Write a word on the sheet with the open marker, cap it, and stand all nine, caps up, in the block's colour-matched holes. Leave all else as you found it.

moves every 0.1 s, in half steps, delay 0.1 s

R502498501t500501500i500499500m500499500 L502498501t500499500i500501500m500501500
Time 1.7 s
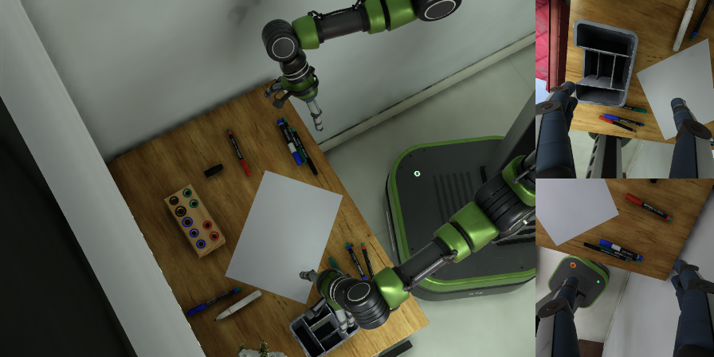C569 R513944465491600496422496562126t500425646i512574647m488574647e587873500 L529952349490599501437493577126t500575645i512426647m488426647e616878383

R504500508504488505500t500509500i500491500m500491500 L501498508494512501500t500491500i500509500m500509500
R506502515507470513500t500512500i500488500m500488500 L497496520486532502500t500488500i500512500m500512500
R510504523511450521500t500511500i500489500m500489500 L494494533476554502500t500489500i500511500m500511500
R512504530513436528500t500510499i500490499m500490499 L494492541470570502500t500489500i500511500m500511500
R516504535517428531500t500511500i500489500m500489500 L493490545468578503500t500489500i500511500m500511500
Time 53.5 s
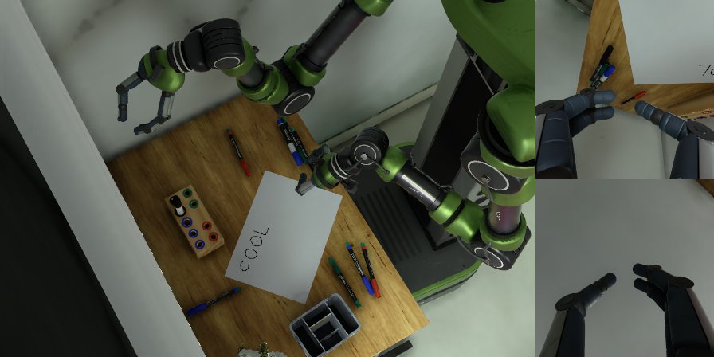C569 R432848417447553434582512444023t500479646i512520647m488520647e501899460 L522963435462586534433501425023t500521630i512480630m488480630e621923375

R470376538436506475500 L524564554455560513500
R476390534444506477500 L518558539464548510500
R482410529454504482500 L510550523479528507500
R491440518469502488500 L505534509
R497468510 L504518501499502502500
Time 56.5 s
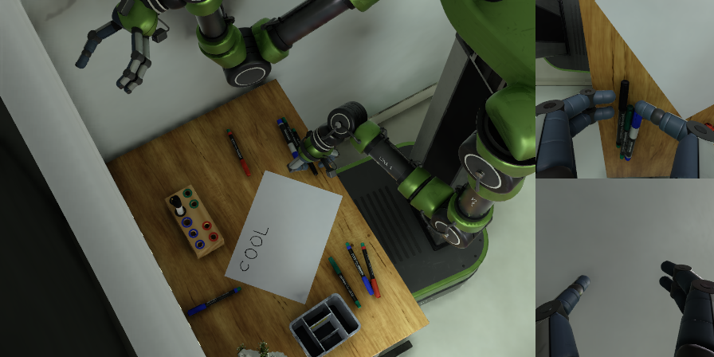C569 R425822424451526417578469445094t500444646i512555647m488555647e485885467 L525985444498600501409498458024t500521630i512480630m488480630e604926389

Rt500512497i500489497m500488496 L503522500
Rt500512492i500488492m500488491 L503512500500500500500
Rt500513486i500487486m500487485
Rt500512487i500488487m500489488 L501500498
Rt500511491i500489491m500490492
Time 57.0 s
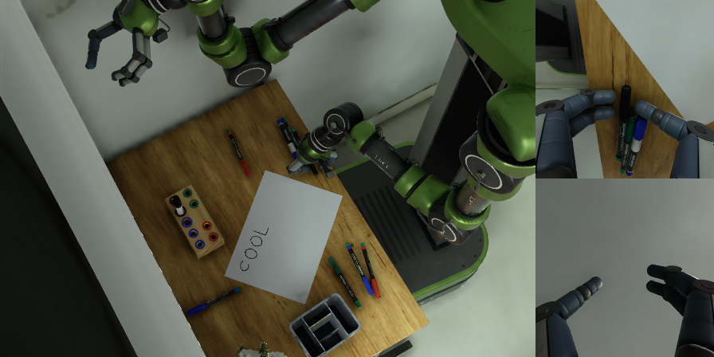C569 R426822424451526416578469445050t500466633i512533634m488532633e485885467 L525988444500600500409500459024t500521630i512480630m488480630e602926391

Rt500510496i500490496m500490497
R504498498t500509499i500494499m500494499
Rt500505500i500495500m500495500
R504498498t500505500i500495500m500495500
R504498498t500502499i500498500m500498500
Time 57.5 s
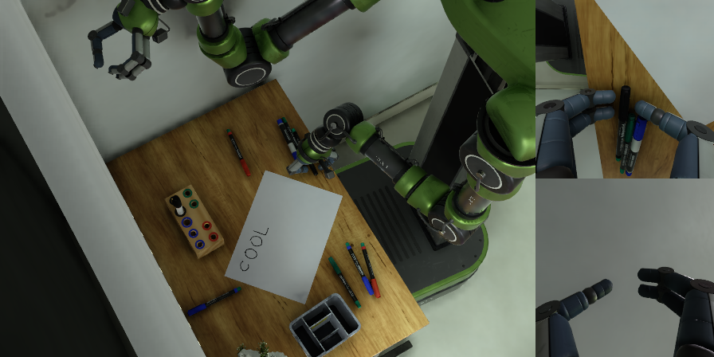C569 R426822424451526417578469445028t500477630i512523631m488522630e485885467 L525988444500600500409500459024t500521630i512480630m488480630e602926391

Rt500507497i500495498m500495498
Rt500503499i500498500m500498500
Rt500507497i500495498m500495498
Rt500498502i500500501m500501501
Rt500497502m500501501
Lt500495499i500505500m500505500
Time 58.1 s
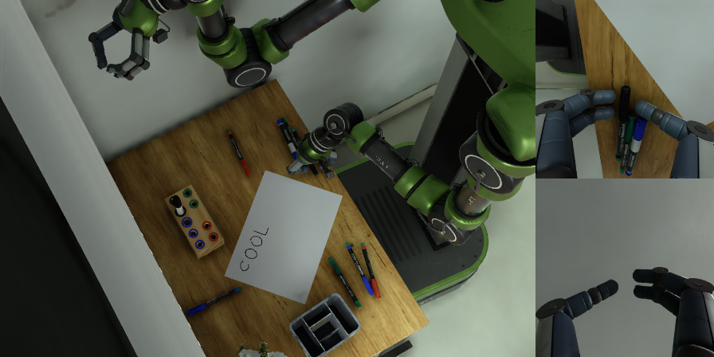C569 R426822424451526416578469445019t500482628i512518630m488518630e485885467 L525988444500600500409500459024t500521630i512480630m488480630e602926391

hold
Lt500495500
Lt500495500i500505500m500505500
Lt500496500i500505500m500505500
Lt500495500i500505500m500505500
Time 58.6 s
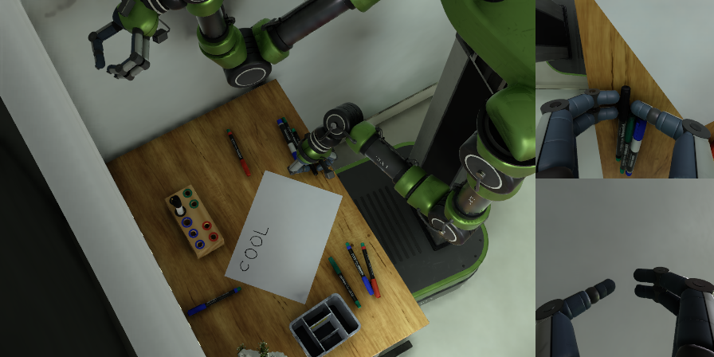C569 R426822424451526416578469445022t500480630i512519630m488519630e485885467 L525988444500600500409500459013t500515629i512486630m488485630e602926391

Lt500495500i500505500m500505500
Lt500499500i500501500m500501500
Lt500497497i500502498m500502498
Lt500495495i500504497m500504497
Lt500493495m500505497
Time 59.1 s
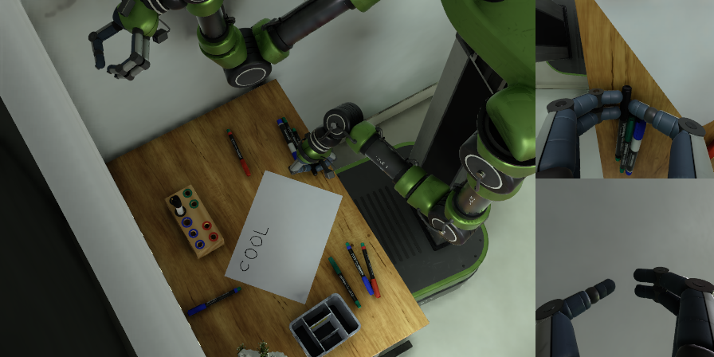C569 R426822424451526416578469445022t500480630i512519630m488519630e485885467 L525988444500600500409500459007t500512629i512489631m488488631e602926391

Lt500496498m500503498
Lt500498500i500502499m500502499
Lt500499500
hold
hold
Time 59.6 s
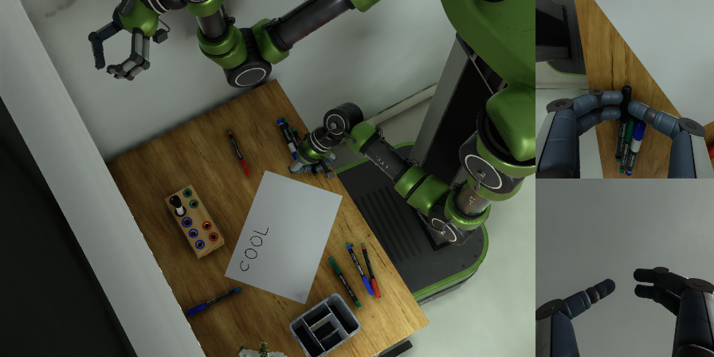C569 R426822424451526416578469445022t500480630i512519630m488519630e485885467 L525988444500600500409500459006t500512629i512489630m488489630e602926391

hold
L502486501
L500470500
L493454499493504502500
L482444496486510505500
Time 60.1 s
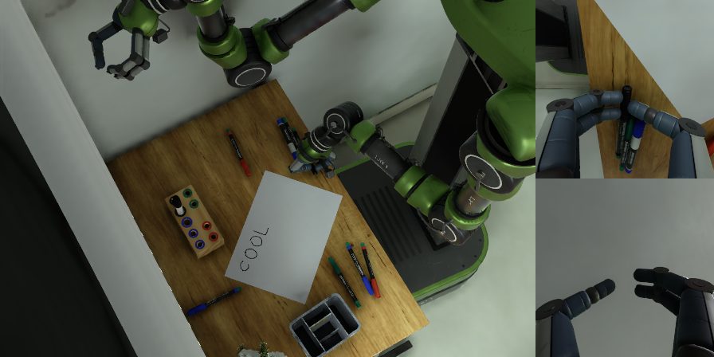C569 R426822424451526416578469445022t500480630i512519630m488519630e485885467 L525986444500600500409500459006t500512629i512489630m488489630e602926391

L461432492471520511500
L436422488459526516500
L414416481448530521500
L400418478444532523500
L393422475443532521500
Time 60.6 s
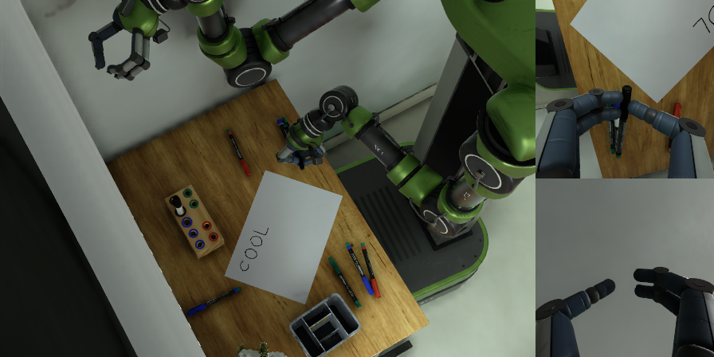C569 R426822424451526417578469445022t500480630i512519630m488519630e485885467 L513970441488596475404482477006t500512629i512489630m488489630e595925398

L390426472441530520500
L387428470442528519500
L383432467442526519500
L382436466442526516500
L381440468441526514500
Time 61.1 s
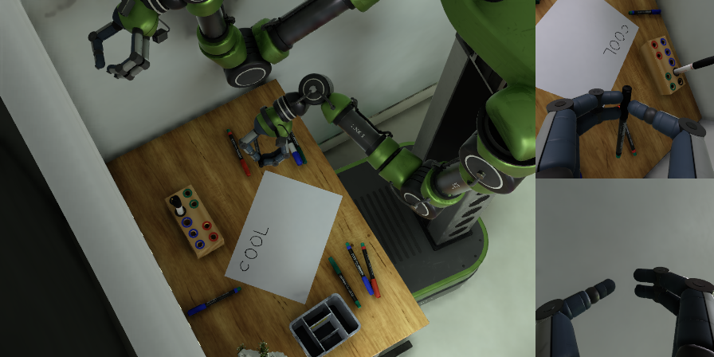C569 R426822424451526417578469445022t500480630i512519630m488519630e485885467 L487954434467574442407466509006t500512629i512489630m488489630e584922407

L380444465439528513500
L380450465439530510500
L381458463437530509500
L381464463435532505500
L387476463433534501500
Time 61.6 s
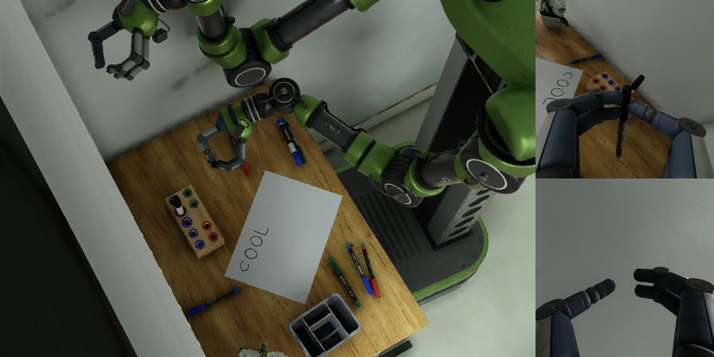C569 R426822424451526417578469445022t500480630i512519630m488519630e485885467 L460942426448539424415471544006t500512629i512489630m488489630e573918411

L393488465431536497500
L409508467432536493500
L427522473439534490500
L456534481459524491500
L482538491
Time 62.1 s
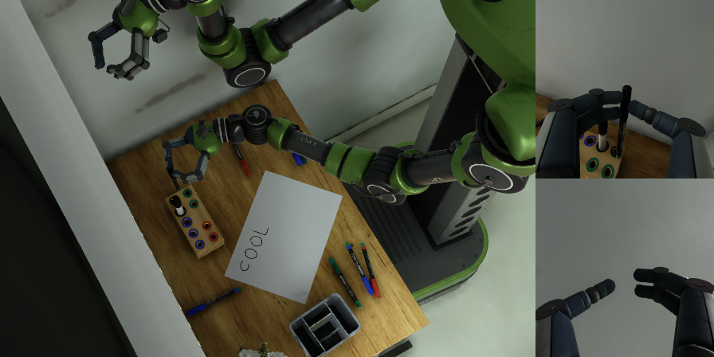C569 R426822424451526417578469445022t500480630i512519630m488519630e485885467 L439940420431506427427500569006t500512629i512489630m488489630e565915410

L498526496494504498500
L503512500
hold
hold
hold
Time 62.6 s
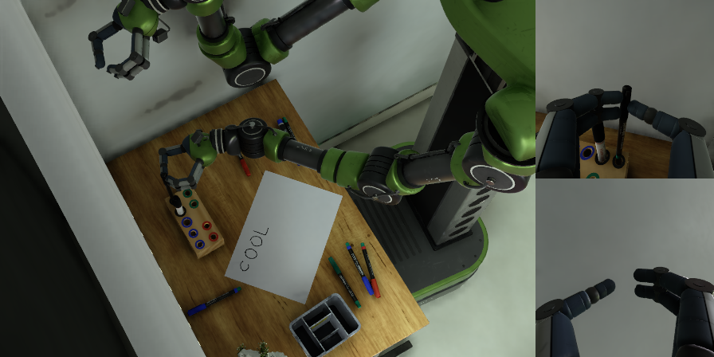C569 R426822424451526416578469445022t500480630i512519630m488519630e485885467 L436945419428501431431508572006t500512629i512489630m488489630e563914410

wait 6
L504498498
hold
hold
L504496498
hold
hold
hold
L501502498504500501500
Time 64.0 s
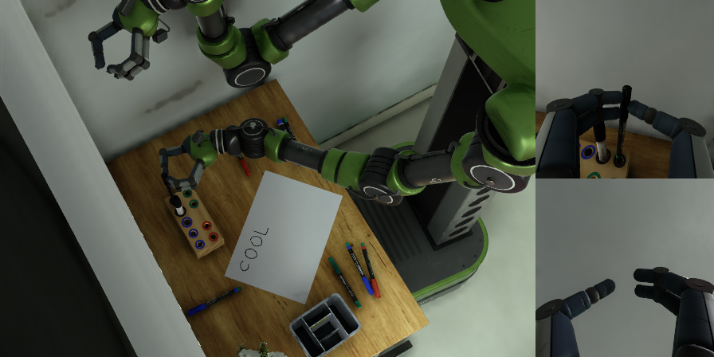C569 R426822424451526416578469445022t500480630i512519630m488519630e485885467 L437945419428501431431508572006t500512629i512489630m488489630e563914409

L502506497
L502508497504498501500
L504506498
L503506500
L503506500
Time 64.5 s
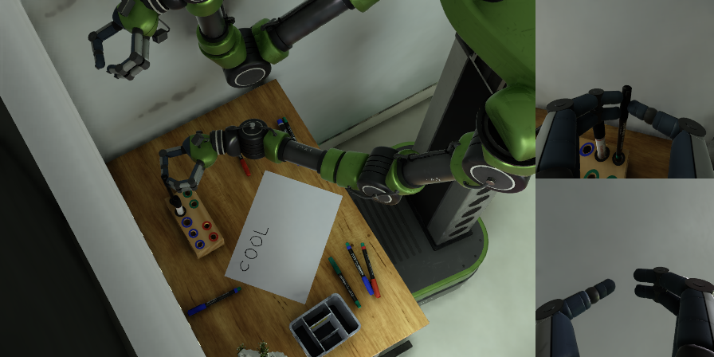C569 R426822424451526416578469445022t500480630i512519630m488519630e485885467 L437947419428502430431507572006t500512629i512489630m488489630e562914410

L504506498
L504502498
hold
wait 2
L503512500
L504526498502500501500
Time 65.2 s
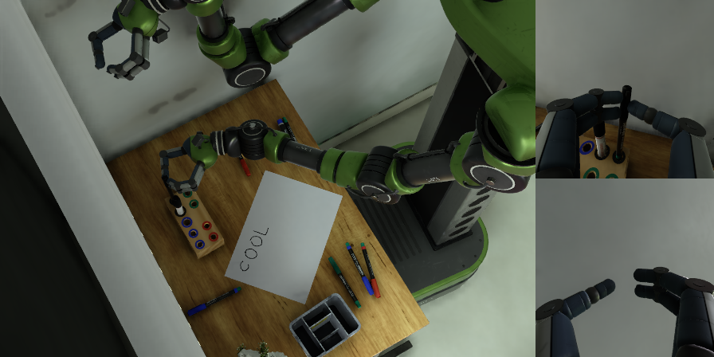C569 R426822424451526416578469445022t500480630i512519630m488519630e485885467 L437948419428502430431506572006t500512629i512489630m488489630e562913410

L508538493505500504500
L510540490508500509500
L510534490508502509500
L509524495507502508500
L505512496
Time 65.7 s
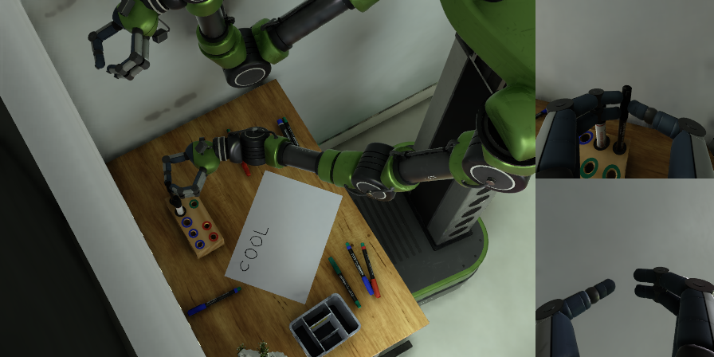C569 R426822424451526417578469445022t500480630i512519630m488519630e485885467 L438955417428502431431501572006t500512629i512489630m488489630e559912411

hold
hold
hold
hold
Lt500499500i500501500m500501500
Lt500501500i500499500m500499500
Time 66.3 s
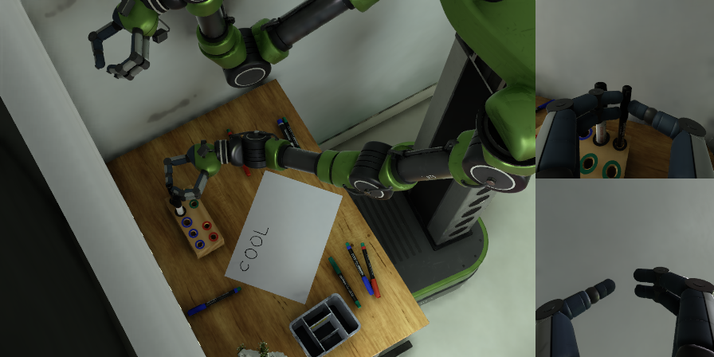C569 R426822424451526416578469445022t500480630i512519630m488519630e485885467 L438957417428502431431499572006t500512629i512489630m488489630e558911411

Lt500502500i500498500m500498500
Lt500504500i500496500m500496500
Li500496500
Lm500497500
Li500498500
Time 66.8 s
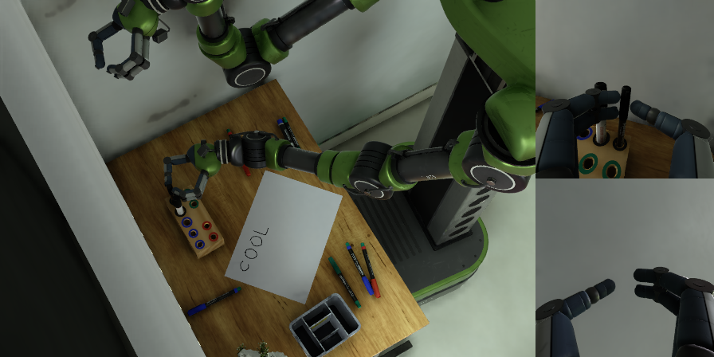C569 R426822424451526416578469445022t500480630i512519630m488519630e485885467 L438957417428502431431499572014t500516629i512485630m488485630e558911411

L504496501t500501500
L514492508
L522488517
L533482526503500500500
L541480532507498501500
L556482536525494504500
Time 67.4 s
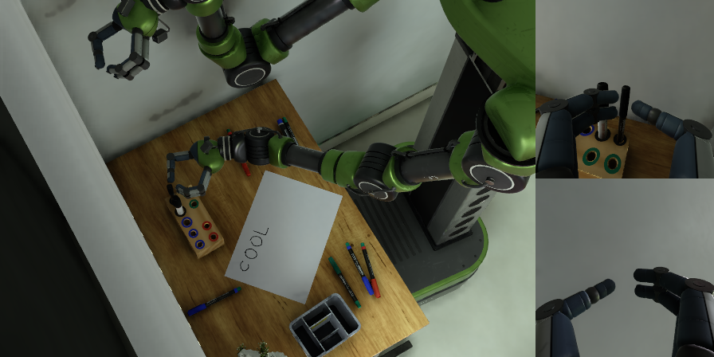C569 R426822424451526416578469445022t500480630i512519630m488519630e485885467 L442955420428503431431499572016t500517629i512484630m488484630e564914411

L569486539544492509500
L586492539563488511500
L599496539571486510500
L607502538575486508500
L613508535578486505500
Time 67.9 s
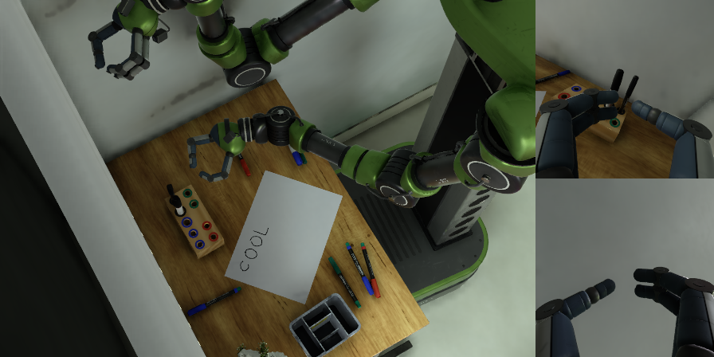C569 R426822424452526416578469445022t500480630i512519630m488519630e485885467 L456954428431522431427473563016t500517629i512484630m488484630e575919409

L613512530576486501500
L613514527575486498500
L614516523573486494500
L615520521576486491500
L615522519575486488500
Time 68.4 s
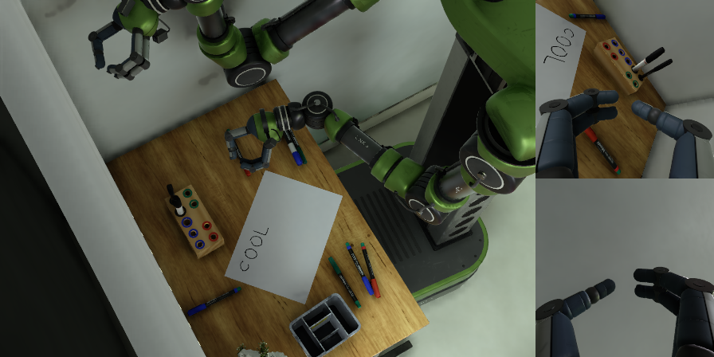C569 R426822424452526416578469445022t500480630i512519630m488519630e485885467 L480957435438558448422445531016t500517629i512484630m488484630e592924401

L613526517575486485500
L610528515573486481500
L609532514573484478500
L604536513574482477500
L598542511572480475500
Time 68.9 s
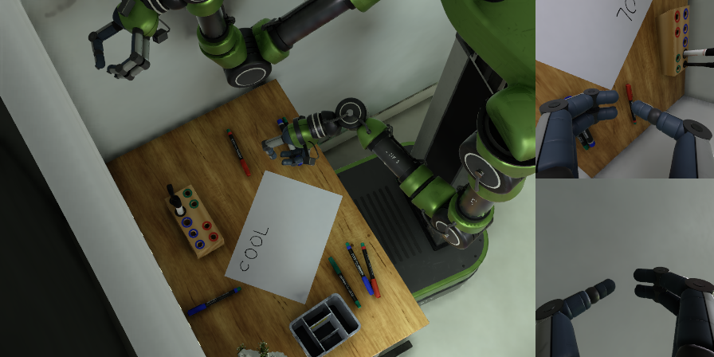C569 R426822424452526416578469445022t500480630i512519630m488519630e485885467 L507964440452587488414451487016t500517629i512484630m488484630e608925384

L585546508568478474500
L571548507561480474500
L546544506542486482500
L524538501523492490500
L507524501
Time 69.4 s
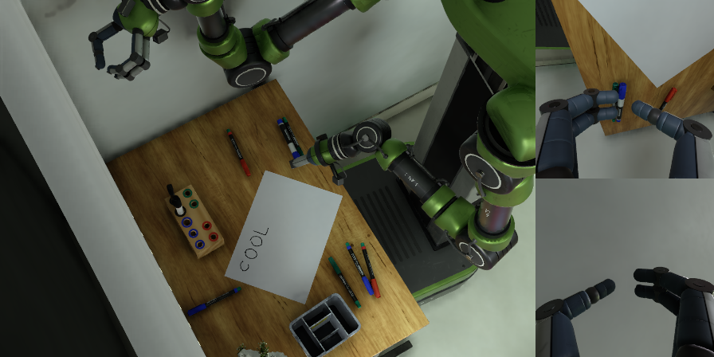C569 R426822424451526416578470445022t500480630i512519630m488519630e485885467 L523974443466591523412478458016t500517629i512484630m488484630e617924375

L503514500
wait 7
L502500501
hold
hold
L496510502485502481500t500502500i500498500m500498500
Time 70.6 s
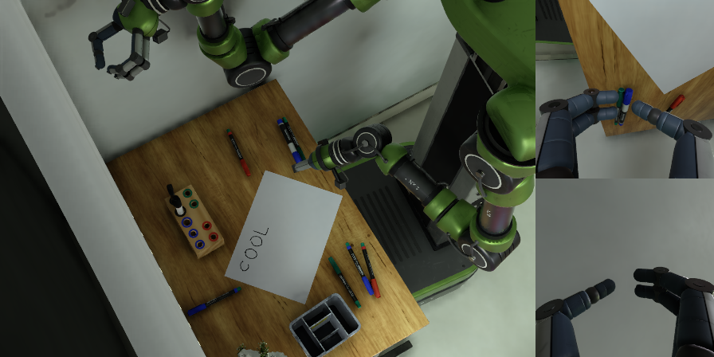C569 R426822424451526417578469445022t500480630i512519630m488519630e485885467 L524977443467591524412480457016t500517629i512484630m488484630e617924375

L495522504471502459500
L491530505463504450500i500498500
L494534505466504453500
L498534503475504468500
L500534503485502481500
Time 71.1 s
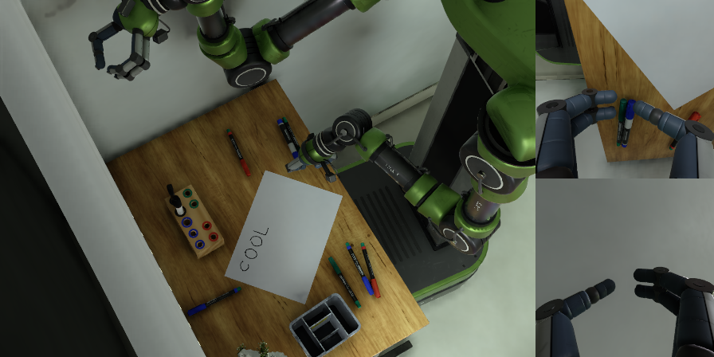C569 R426822424451526417578469445022t500480630i512519630m488519630e485885467 L523983443494600505408496461020t500519629i512482631m488482630e604926389

L503528500492500491500
L502522501
L496512512
L489506527
L486500537
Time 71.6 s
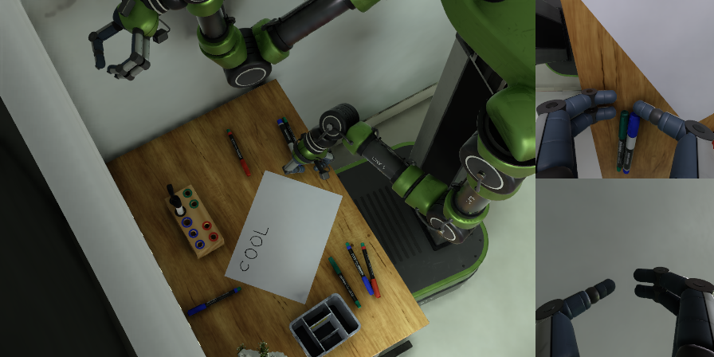C569 R426822424451526417578470445022t500480630i512519630m488519630e485885467 L523988444500600499408500462020t500519629i512482631m488482630e601926392

L486500537
L489498534
L491498528
L495498519
L498498509
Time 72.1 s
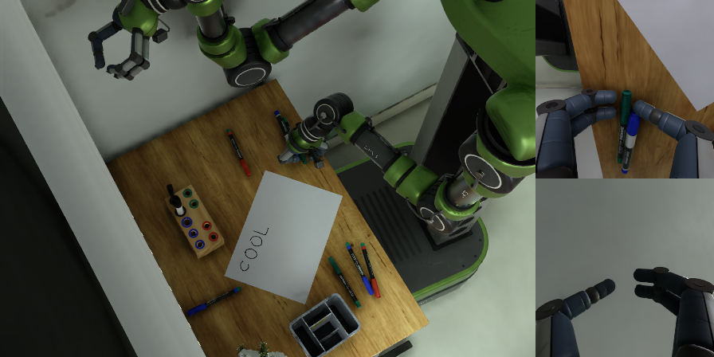C569 R426822424451526417578469445022t500480630i512519630m488519630e485885467 L519988452500600499408500462020t500519629i512482631m488482630e596925398

hold
hold
hold
Lt500495500i500505500m500505500
hold
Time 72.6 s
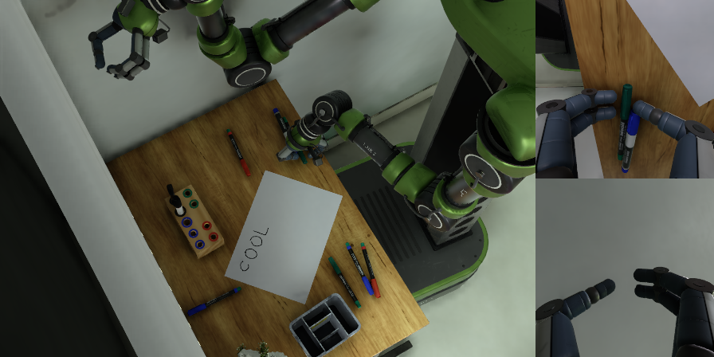C569 R426822424451526416578469445022t500480630i512519630m488519630e485885467 L519988453500600500408500462018t500518629i512483631m488483630e595925398

Lt500495500i500505500
Lt500495500i500505500m500505500
Lt500495500i500505500m500505500
Lt500498500i500505500m500505500
Lt500499499i500501499m500500499
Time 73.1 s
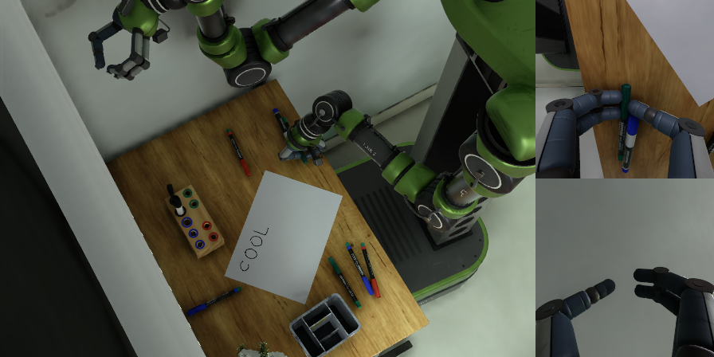C569 R426822424451526416578469445022t500480630i512519630m488519630e485885467 L519988453500600500408500462006t500512630i512489631m488489631e595925398

Lt500497497i500502498m500501498
Lt500496497
Lt500496498i500503499m500503499
hold
hold
L503486500
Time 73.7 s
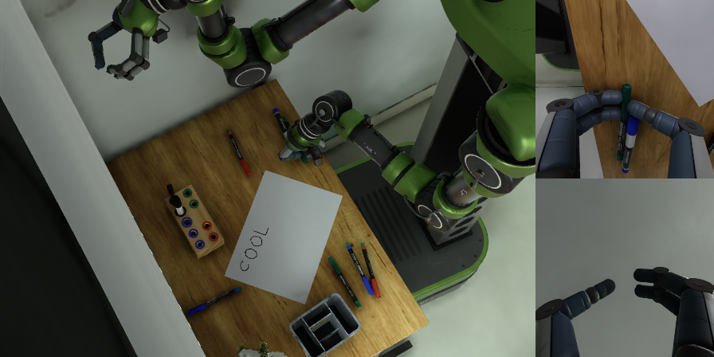C569 R426822424451526416578469445022t500480630i512519630m488519630e485885467 L519988453500600500408500462005t500512629i512489631m488489630e595925398

L500474500
L497458498496504502500
L491450495491508505500
L472438491477518513500
L452430483462524519500
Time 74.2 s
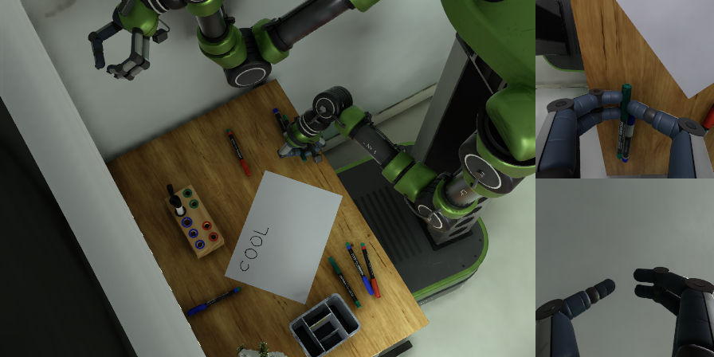C569 R426822424451526416578469445022t500480630i512519630m488519630e485885467 L518981452498600497407497465005t500511629i512489631m488489631e595925398

L434424477452530523500
L421424471448532525500
L413424468445532525500
L409428464445530525500
L407430460445528525500
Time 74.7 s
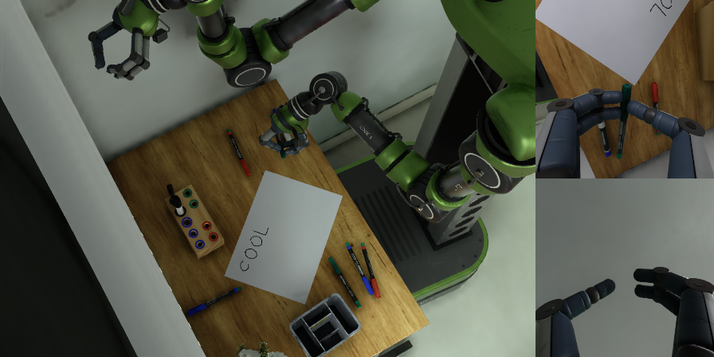C569 R426822424451526416578469445022t500480630i512519630m488519630e485885467 L501965446477591464404473492005t500511629i512489631m488489631e589923405

L405434459443528524500
L404438458443526521500
L402440459441526520500
L401446458441526520500
L401448458441528517500
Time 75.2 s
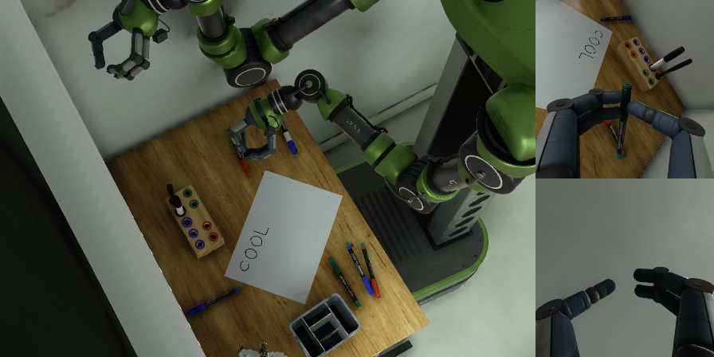C569 R426822424451526417578469445022t500480630i512519630m488519630e485885467 L479950437454563438411461526005t500511629i512489631m488489631e583921408

L403454455438530515500
L405460456435530512500
L409472457433532508500
L414482458432532506500
L426498462432532500500
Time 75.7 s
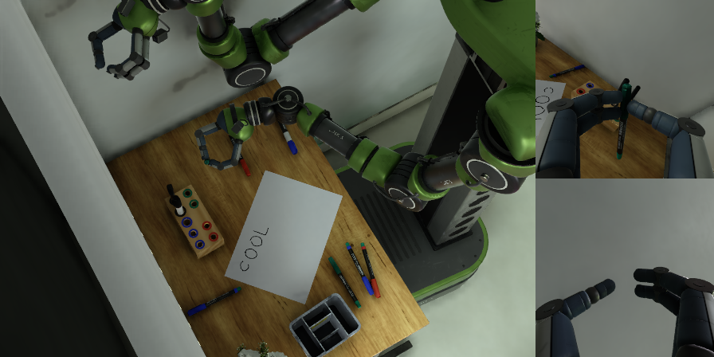C569 R426822424451526417578469445022t500480630i512519630m488519630e485885467 L459942428437529428423472557005t500511629i512489631m488489631e578920408

L439514468437530496500
L463526479455522496500
L483528489477514497500
L498520496
hold
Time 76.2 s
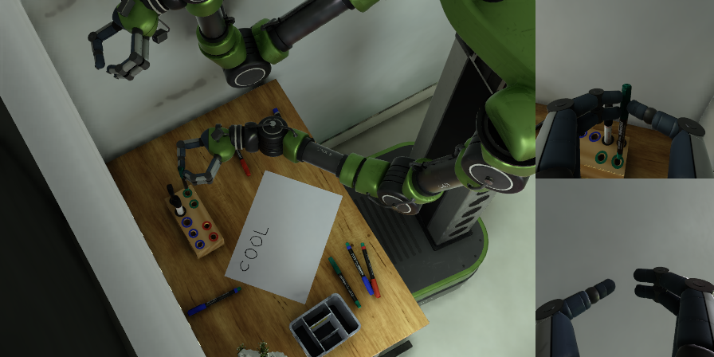C569 R426822424451526417578469445022t500480630i512519630m488519630e485885467 L446944422423501436436501577005t500511629i512489631m488489631e574919406

hold
hold
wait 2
L503498500t500498500i500503498
hold
hold
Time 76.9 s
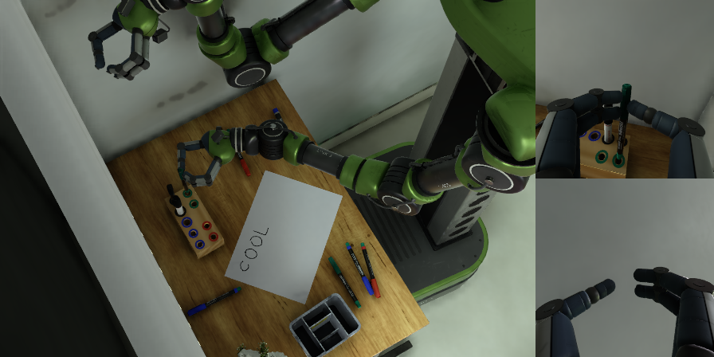C569 R426822424451526416578469445022t500480630i512519630m488519630e485885467 L446945422423501436436501577005t500512629i512489631m488489631e574920405

hold
Lt500496498i500503498m500503498
hold
L502498497
Lt500495497i500505497m500504497
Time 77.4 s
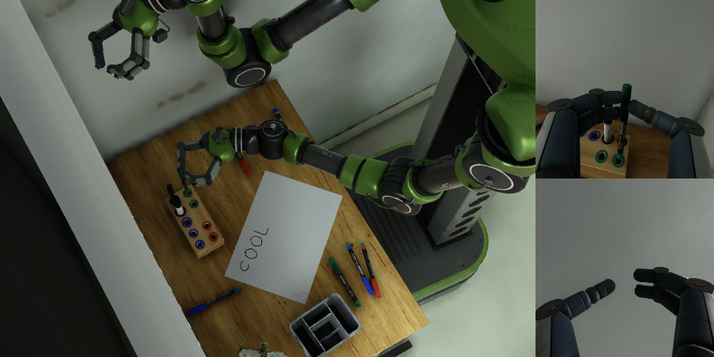C569 R426822424451526416578469445022t500480630i512519630m488519630e485885467 L446945422423501436436501577005t500512630i512489630m488489630e574920405

hold
Lt500494497m500505497
hold
hold
L506502499500500503500
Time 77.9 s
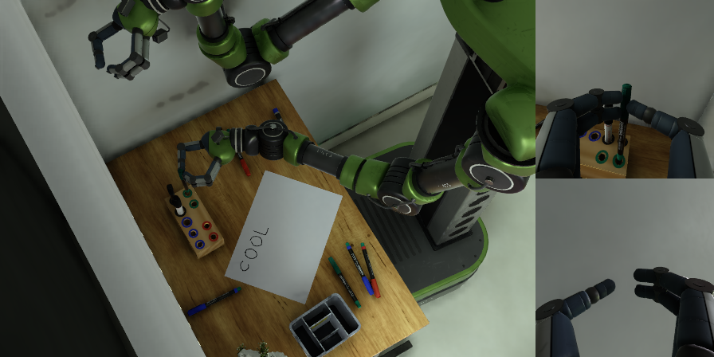C569 R426822424451526416578469445022t500480630i512519630m488519630e485885467 L446945422423501436436501577004t500511629i512489630m488489630e574920405

L506508499499500504500
L506510499
L504510498499498502500
L504508498
L503508500
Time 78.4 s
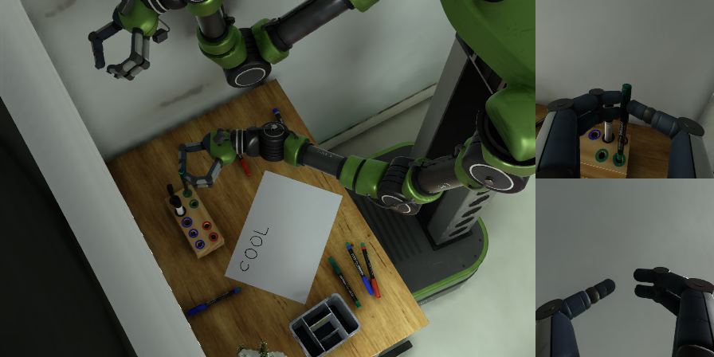C569 R426822424451526416578469445022t500480630i512519630m488519630e485885467 L447947422423500436436500577004t500511629i512489630m488489630e573919406

L503504500
hold
hold
L502512497
L501526498
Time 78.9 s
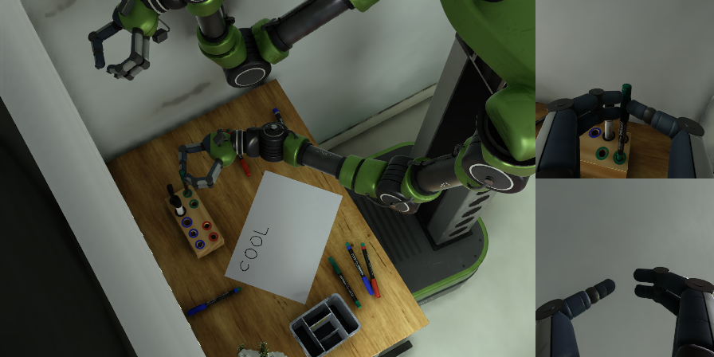C569 R426822424451526416578469445022t500480630i512519630m488519630e485885467 L447948422423500436436500577004t500511629i512489630m488489630e573919406

L503538500
L503540500
L503536500
L503526500
L503514500
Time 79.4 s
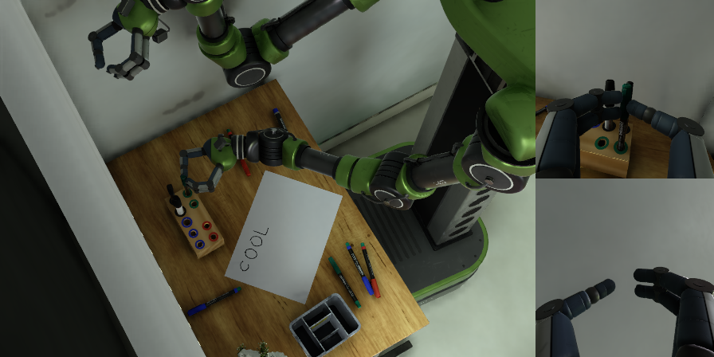C569 R426822424451526417578469445022t500480630i512519630m488519630e485885467 L447957422424500436436500576004t500511629i512489630m488489630e569917408

L503504500
hold
hold
Lt500496498m500504498
Lt500499499i500502499m500501499
Lt500501500i500499500m500499500
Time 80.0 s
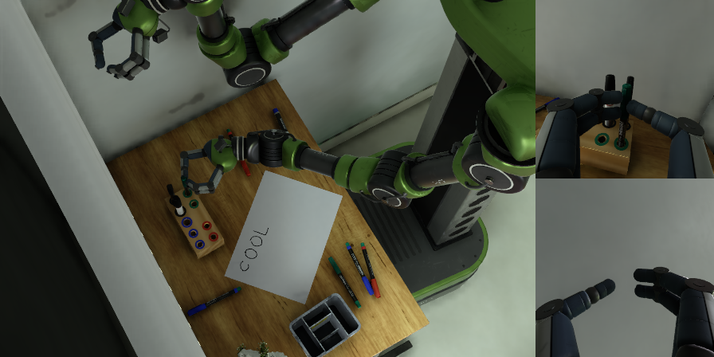C569 R426822424451526416578469445022t500480630i512519630m488519630e485885467 L447957422424500436436500576005t500511629i512489630m488489630e568917409

Lt500502500i500498500m500498500
Lt500503500i500496500m500496500
Lt500504500i500496500m500496500
Lt500504500
Li500498500
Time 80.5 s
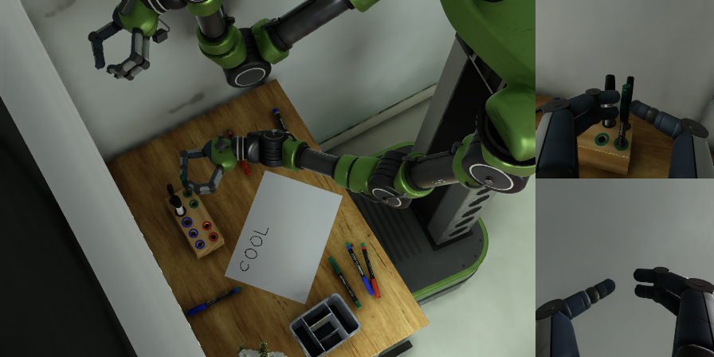C569 R426822424451526416578469445022t500480630i512519630m488519630e485885467 L447957422424500436436500576013t500516629i512485631m488485630e568917409

Lm500499500
L512494507
L522488514
L533482523
L539480528504500501500
L549484535523498503500
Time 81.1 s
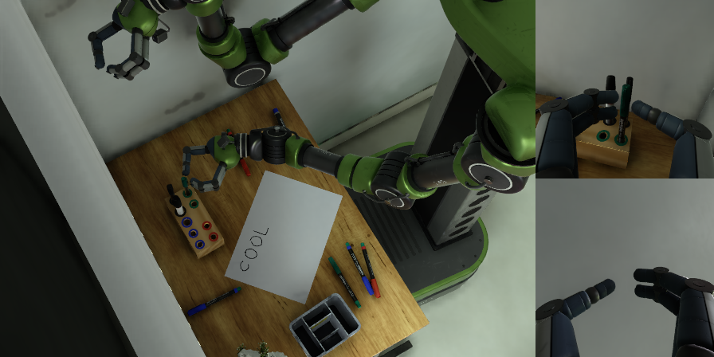C569 R426822424451526416578469445022t500480630i512519630m488519630e485885467 L450956425424500436436500576016t500517629i512484631m488484630e573919408

L558488540545494504500
L568494543563490504500
L577500545573486501500
L581504546577486499500
L586510546576486496500
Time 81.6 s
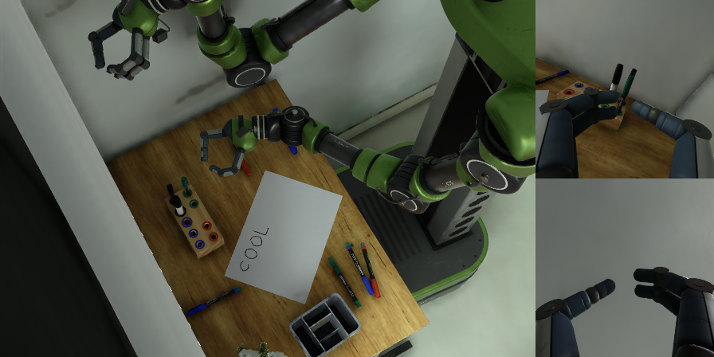C569 R426822424451526416578469445022t500480630i512519630m488519630e485885467 L463955434427524436431471567016t500517629i512484631m488484630e583922407

L587512545576486493500
L587514545576484493500
L586518542576484491500
L586520539575484488500
L584522538575484482500
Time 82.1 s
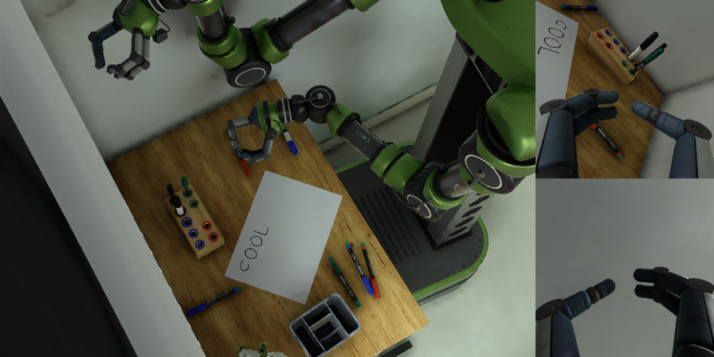C569 R426822424451526416578469445022t500480630i512519630m488519630e485885467 L482959444436561453423445533016t500517629i512484631m488484630e592924402

L584524535573484481500
L583528534573484478500
L579532532573482478500
L576534529572480475500
L570538527572478473500
